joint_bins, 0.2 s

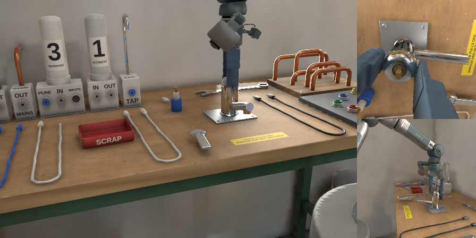R joints -18 19 99 1 64 -64, 511 161 110, -6 0 -100, -99 14 6, 48. Torso joints 68. Camera -400 479 360, 92 -16 -35, -19 -98 -3

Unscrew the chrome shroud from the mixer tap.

130 127 129 123 128 44 109 128
